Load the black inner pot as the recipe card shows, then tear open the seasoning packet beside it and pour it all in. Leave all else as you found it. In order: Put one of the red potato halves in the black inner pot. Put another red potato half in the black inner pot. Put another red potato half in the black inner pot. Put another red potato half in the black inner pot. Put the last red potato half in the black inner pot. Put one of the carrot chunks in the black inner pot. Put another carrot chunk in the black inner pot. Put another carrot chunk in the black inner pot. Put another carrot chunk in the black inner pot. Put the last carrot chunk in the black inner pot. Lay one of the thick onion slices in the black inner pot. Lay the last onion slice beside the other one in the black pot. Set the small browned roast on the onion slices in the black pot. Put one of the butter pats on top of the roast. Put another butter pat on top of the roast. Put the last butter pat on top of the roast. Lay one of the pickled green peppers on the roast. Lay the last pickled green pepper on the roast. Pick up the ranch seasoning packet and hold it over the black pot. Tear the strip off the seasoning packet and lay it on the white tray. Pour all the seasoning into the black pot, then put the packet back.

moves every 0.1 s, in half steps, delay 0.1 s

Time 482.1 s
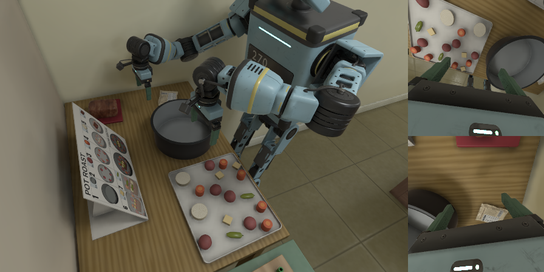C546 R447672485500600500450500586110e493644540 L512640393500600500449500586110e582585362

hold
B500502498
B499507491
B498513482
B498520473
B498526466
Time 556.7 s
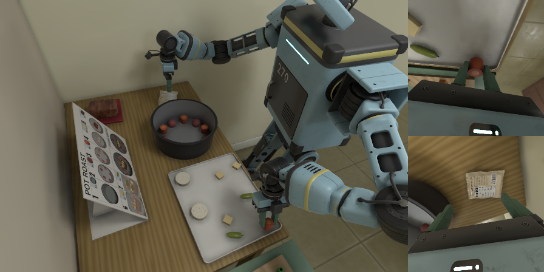C546 R473672503500600500482500598110e536644539 L570693340509593465597500524033e611605308

L483398526502490500500
L467398548502488502500e458466506
L447416572504486502500e415464515
L435440587506484503500e390468528
L430468598506486503500
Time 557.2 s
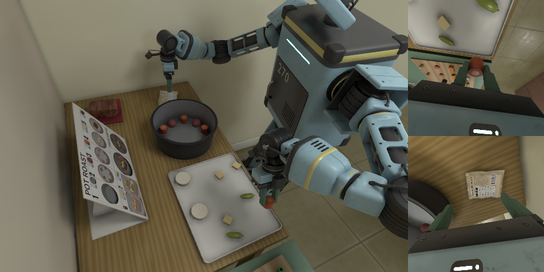C546 R473672503500600500482500598110e536644539 L563668349510594468595501532033e605598309

L427482604506488503500
L427496606508488503500
L425500607509486505500e393496570
L425502607509488505500e403498575
L423502607509488505500e412502580
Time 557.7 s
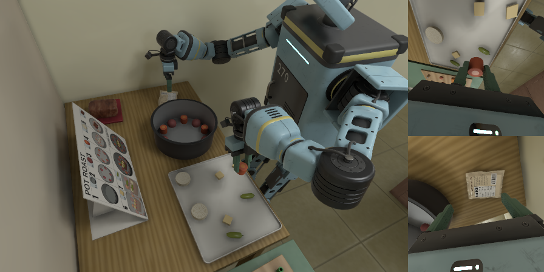C546 R473672503500600500482500598110e536644539 L546663374511596475590501543033e573595324

L425502605509488505500
L425502605508488503500
L425502605509488505500
L425502605509488505500
L425508603506488503500e452510598
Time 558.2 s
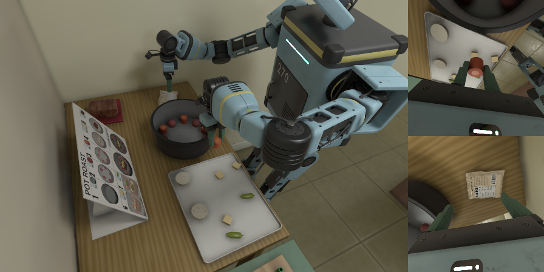C546 R473672503500600500482500598110e536644539 L523663405510598483584501554033e552597347

L426518600504488504500e457512605
L444546578498488498500
L469578546491490493500
L493596509485494488500
L510598483480496486500
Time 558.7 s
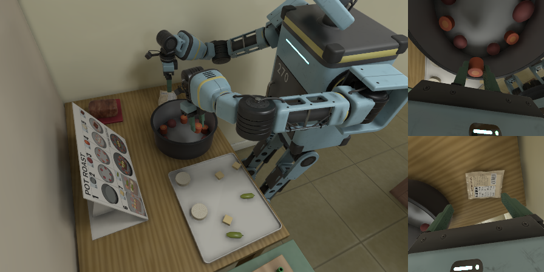C546 R473673503500600500482500598110e536644539 L508670427512598486578499563033e542604374

L518588476483498488500
L516568480489500491500
L511552487494500497500e503524512
L505540491e503514508
L504524496
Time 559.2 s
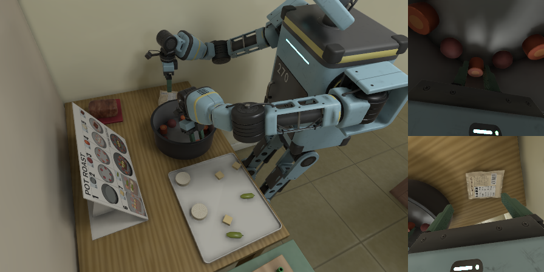C546 R473672503500600500482500598110e536644539 L511693424523593473576500565033e543616382

hold
hold
hold
L500500498500500498512
hold
L500500500
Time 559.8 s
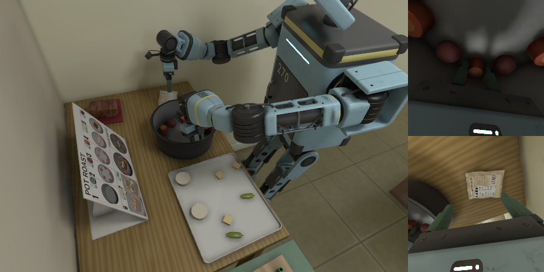C546 R473673503500600500482500598110e536644539 L511696424523593473576500565033e543617382

hold
hold
hold
L498482502
L495458507502500504500
L484430518509496509500
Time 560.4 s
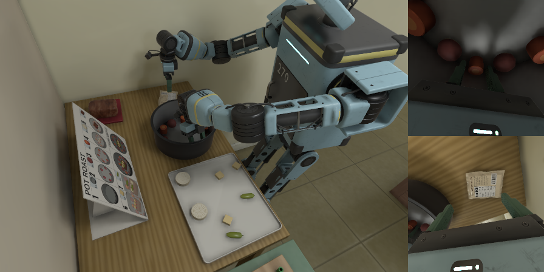C546 R473673503500600500482500598110e536644539 L511694424523593473576500565045e543617382

L477410525516492514528
L472394517522486520500e501438450
L474394497522482522500e507438431
L488424447516480514500e519456413
L503462401507480505500e531476398
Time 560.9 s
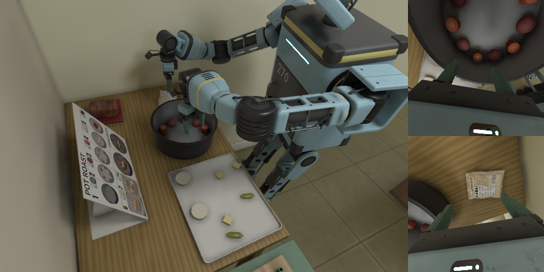C546 R473672503500600500482500598110e536644539 L506671427511599488570501572073e543603372

L509486376502482500500e539488399
L514498372500482496500e544496405
L514500372497482494500e549496414
L515502374495482494500e550496422
L515508376498482496500e553500428
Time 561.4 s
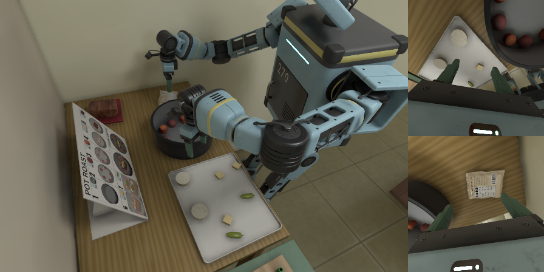C546 R473672503500600500482500598110e536644539 L508666393512599493555499584073e553599345

L515518376498480498500e555506434
L513530378498480498500e554512444
L512548384498480500500e549518452
L508564405500482500500
L504566425500484502500
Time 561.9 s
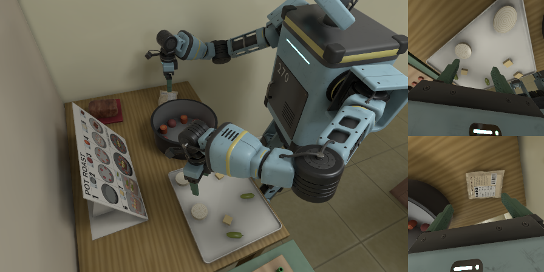C546 R473673503500600500482500598110e536644539 L512674361515599494538500592073e568601329

L503554451500488504500
L501540472500492504500
L501522488
L500508496
hold
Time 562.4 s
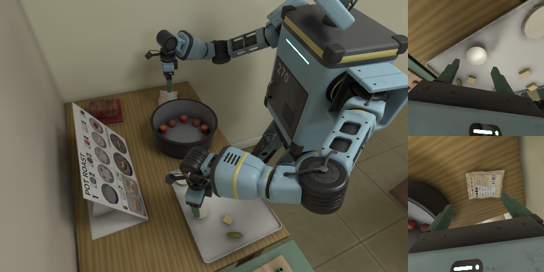C546 R473672503500600500482500598110e536644539 L513685351513599496531500595073e573607325

hold
hold
L500516500
L500532500500500500497
L500548500
L498552500500500500497
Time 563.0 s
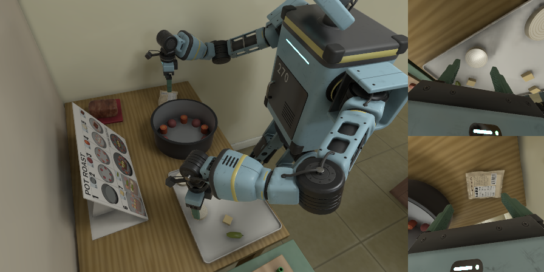C546 R473673503500600500482500598110e536644539 L513690351513599496531500595070e572609326

L500548500
L500534500500500500497e493510509
L500518500
L500504500500500500497
hold
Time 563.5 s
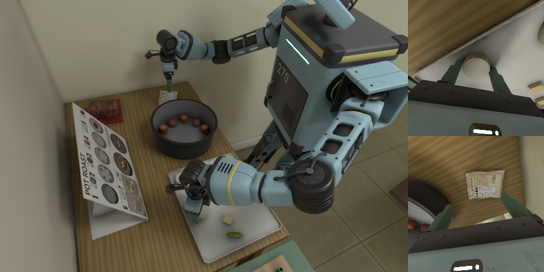C546 R473672503500600500482500598110e536644539 L512699351514599496531500595061e570613328

L500500500500500500497
hold
L500500500500500500497
hold
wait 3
L500480500
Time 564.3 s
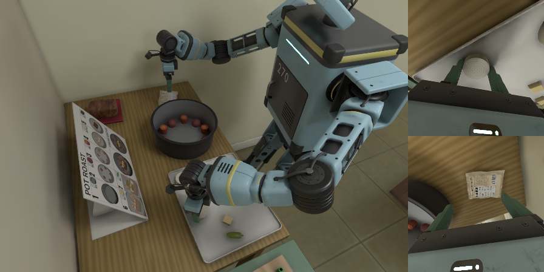C546 R473672503500600500482500598110e536644539 L513699351514599496531500595056e570614328

L500456500
L498424504500502502500
L497406512500506500500
L492396537500510500500e494450499
L489402564500514502500
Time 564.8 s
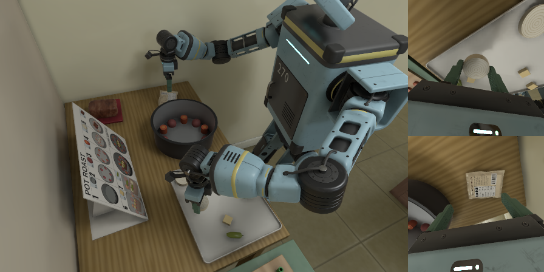C546 R473672503500600500482500598110e536644539 L512684352513599496533500594056e572607325

L484422592500516502500
L480446611502514502500
L479472621502514502500e444488556
L477486625502514504500e443492565
L478496627502512504500e443500572
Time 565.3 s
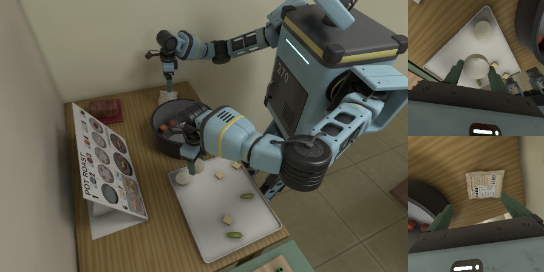C546 R473672503500600500482500598110e536644539 L507666381510599495546500589056e562599334

L478500629504512504500e444506578
L479502627502512504500e449506584
L479502627502512504500e454506592
L478506627502514504500e458508599
L479520621502514502500e465516602
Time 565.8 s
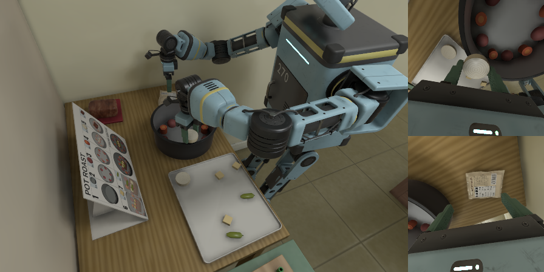C546 R473672503500600500482500598110e536644539 L501666415506600496556500583056e548600356

L485548600500510500500
L490572576498508498500
L494592541495506494500
L498598516495504494500
L500588502495502494500
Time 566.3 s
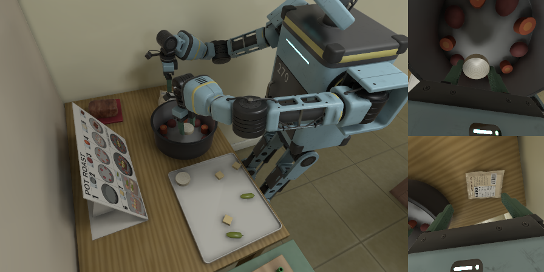C546 R473673503500600500482500598110e536644539 L498683435509599493563500578056e542610381

L502570498496502496500
L502550498e504522518
L502536500
L500520500
hold
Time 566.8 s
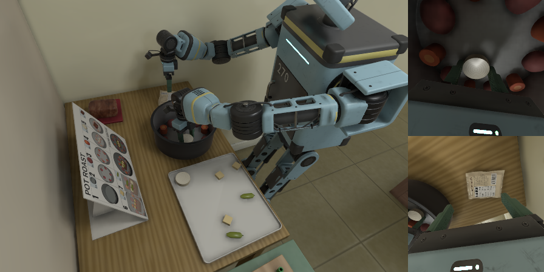C546 R473672503500600500482500598110e536644539 L498699435511599491564500577056e543619388

hold
hold
L500500500500500500514
hold
hold
hold
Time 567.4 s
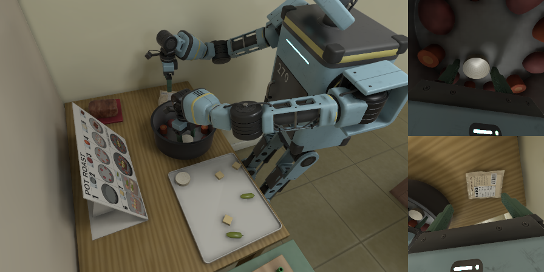C546 R473672503500600500482500598110e536644539 L498699435511599491564500577070e543620388

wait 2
L500480500
L498458500
L496428498502496504500
L498408500505494506500e492444461
L498390498507492507500e493434456
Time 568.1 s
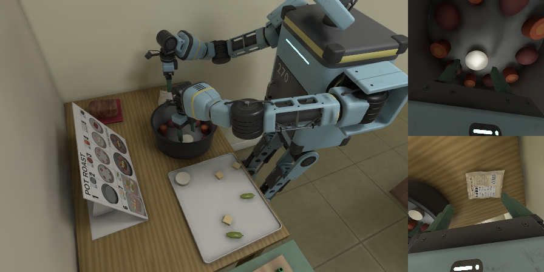C546 R473672503500600500482500598110e536644539 L498690436510599492563500578070e542616385

L501386492507490507503e499436454
L514406458502488502500e507446437
L526438423498486496500e517462420
L527472395497486492500e524480409
L521490381495486492500
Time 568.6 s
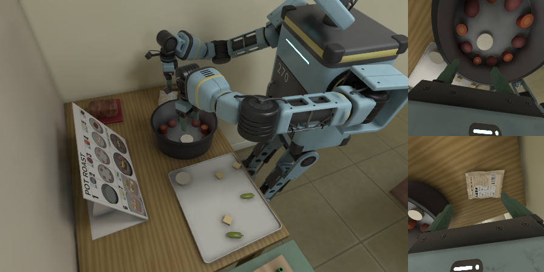C546 R473673503500600500482500598110e536644539 L501664425507600495554500584073e543601369

L503500375495484492500
L483506381497484494500
L471532397498484496500
L468564413498486498500e512528481
L475582436500486498500e507536491
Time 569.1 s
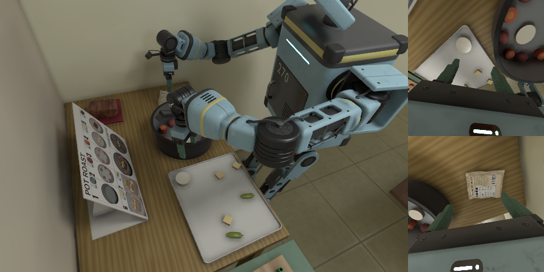C546 R473672503500600500482500598110e536644539 L499668394513599494541500591073e551601350

L485582455500488500500e506538497
L495566474498492500500
L498538486498496502500
L500520496500498502500
L500510498
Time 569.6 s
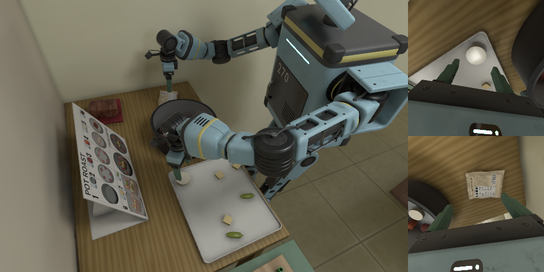C546 R473672503500600500482500598110e536644539 L496685385513599495534500594073e552609349

hold
hold
hold
L504514500
L506530497500500500497
L508546497
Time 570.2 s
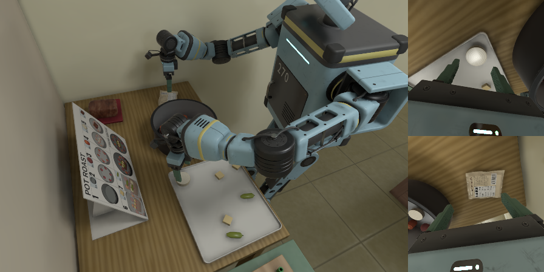C546 R473672503500600500482500598110e536644539 L496686385513599495534500594073e552611349

L504552498500500500497
L502546500
L500534500500500500497
L500518500
L502508500500500500497
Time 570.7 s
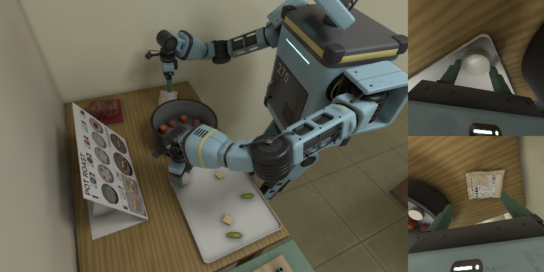C546 R473672503500600500482500598110e536644539 L497698384513599495534500594065e553617351

L500500500
L500500500500500500497
hold
L500500500500500500497
hold
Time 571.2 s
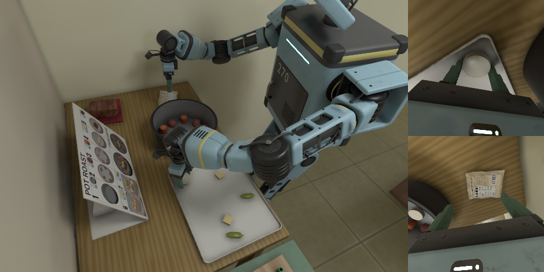C546 R473672503500600500482500598110e536644539 L498699384513599495534500594059e553618351

hold
L500500500500500500497
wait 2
L500478500
L500454502500494500500e499470488
L498422504500480500500e500454482
L499402512500462500500e500450482
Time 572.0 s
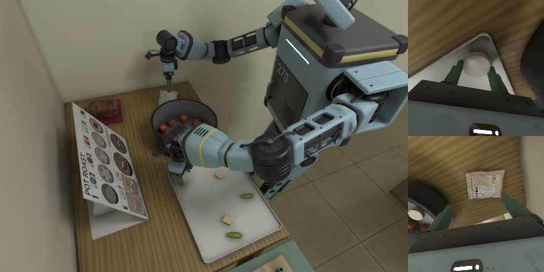C546 R473673503500600500482500598110e536644539 L498696384513599495533500594056e553615350

L498390534500444500500e495448494
L495392563500430500500e487452511
L494412591500422500500e479462532
L492440613500418500500e471476551
L489462626500420500500e469486566
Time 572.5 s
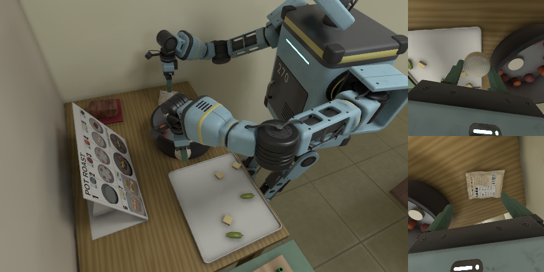C546 R473673503500600500482500598110e536644539 L497668397513599503479500598056e550602351

L490484630500424498500e468496576
L490494632500426500500e471500582
L490500634500428502500e475502587
L490508630500428502500e480504593
L491524622500432500500e486512594
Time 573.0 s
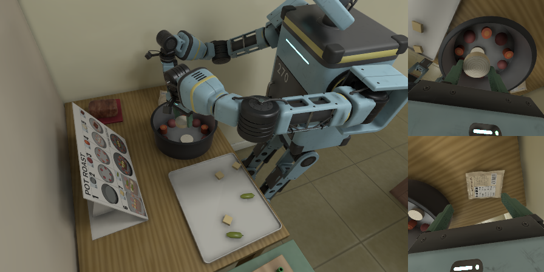C546 R473672503500600500482500598110e536644539 L494663432509599510421500561056e542601371

L493556587500446500500e494530573
L495586549500464500500e501548546
L498604516502478502500e505558526
L500606502502486502500e508558517
L500590498500490502500e510550515
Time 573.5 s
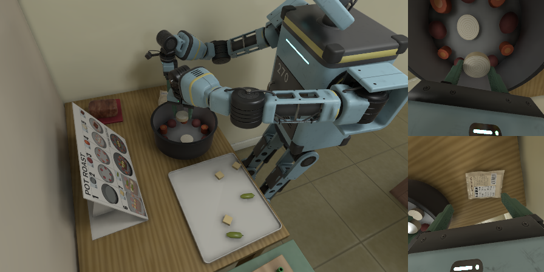C546 R473673503500600500482500598110e536644539 L492680452504599513402501522056e541610389

L500574500500494500500e508542515
L500554500
L500538498
L500520498
hold
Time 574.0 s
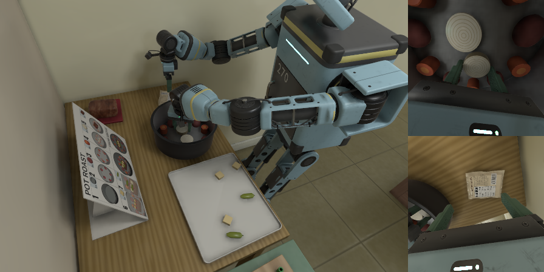C546 R473672503500600500482500598110e536644539 L492698452503599514401500517056e543620393

hold
hold
L500500500500498500515
hold
hold
hold
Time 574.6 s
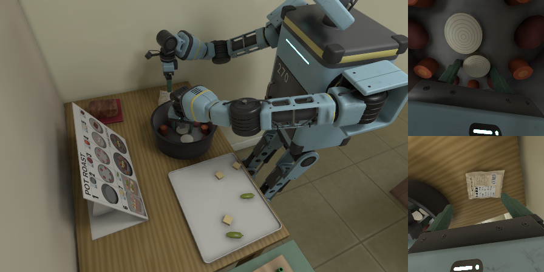C546 R473672503500600500482500598110e536644539 L492699452503599514401500516071e543621393

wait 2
R500482500e495488507 L498482500500502500500
R496464498500502500500e487472511 L498460500500504500500
R479448490500508502500e474454499 L500432498498514502500
R459448478500514500500e461446476 L502414498496526500500
R440460468500518500500e456438461 L501394494496540500500
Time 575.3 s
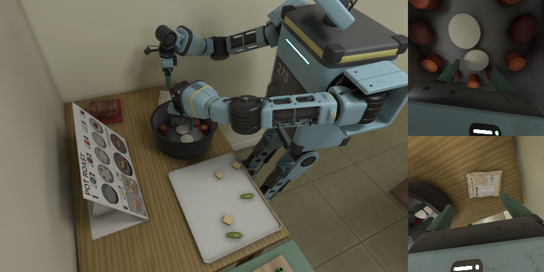C546 R472667503500600500484500599110e533639539 L492693452503599514402500519071e542616391

R432482467500518500500e458440450 L505388487496550500500
R443492474500514500500 L514394462496560502500
R464496484500510502500 L525412437496568502500
R485500492 L537444412496570504500
R496500496 L543472397498570504500e520472391
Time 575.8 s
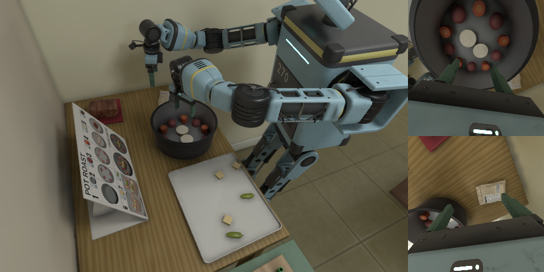C546 R458660496501600500498500600110e524626528 L494666446505600508420499560071e541600381

L546490388498568504500
L546498386496566504500
L546502384496564504500
L544502389498564504500e554494402
L541502397498558502500e555492414
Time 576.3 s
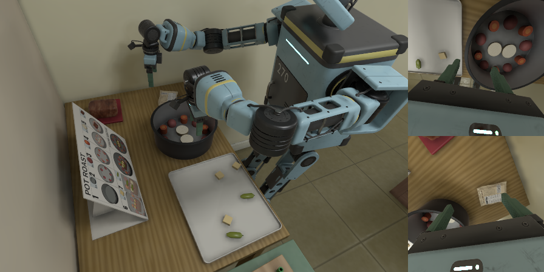C546 R456660495500600500499500600110e523626528 L507659415503600502477499597071e550596352

L537500412498550502500e553494428
L525502437498538502500
L516500460498526502500
L508500481498512500500
hold
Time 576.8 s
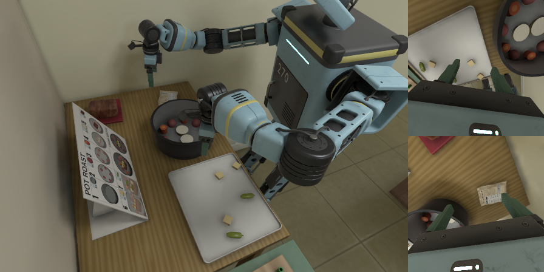C546 R457660495500600500499500600110e524626528 L516659395500600500518500598071e562595334

hold
hold
L500502500500500500500 B503500505
B510501517
B521503535
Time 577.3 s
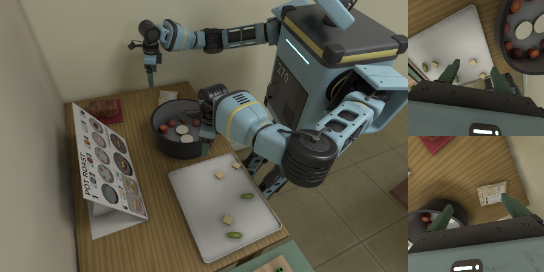C546 R456660494499600500499500600110e523626527 L516659393500600500519500598071e563595333

R494504497500500498500 B530505550
B536507560
B538507563
B536506560
B529505549
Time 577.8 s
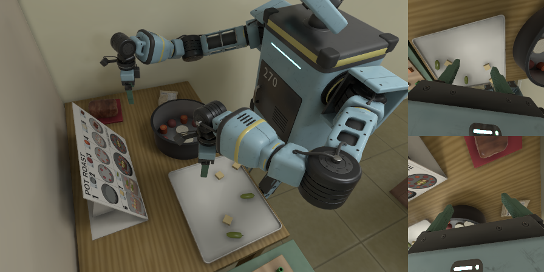C546 R436661459500600500480500598110e496625503 L513660370500600500501500600071e571595320

B519503533
B508502515
R505496505
hold
hold
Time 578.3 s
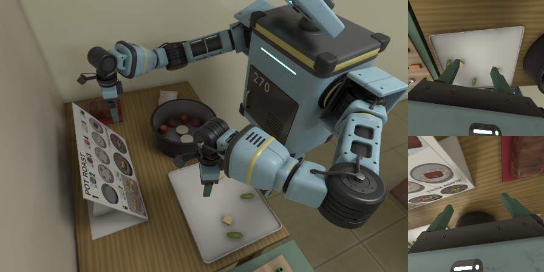C546 R428661436500600500470500595110e483625487 L514660357500600500490500600071e577595313

hold
hold
hold
hold
hold
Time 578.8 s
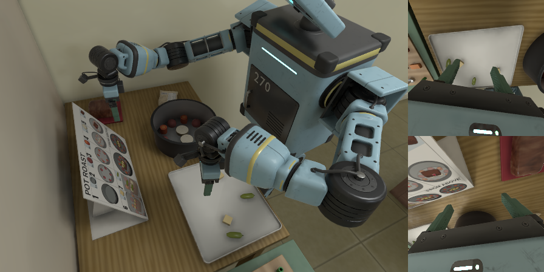C546 R428661437500600500470500595110e483625487 L515660357500600500490500600071e576595313

hold
R487506516500500502483
R471512535499502506500
R452520560496504511500
R439526578495502515500
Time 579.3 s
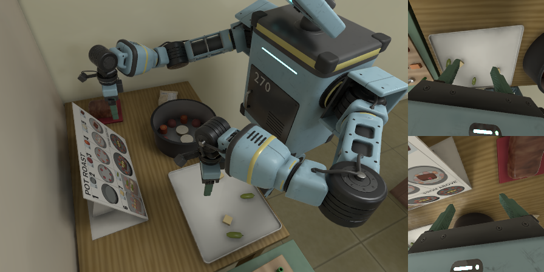C546 R425662440498600500471500596094e483626490 L515660357500600500490500600071e576595313

R428530592495504517500
R423530597495504517500
R425530594497504518500
R434528581497504516500
R450520560497502514500
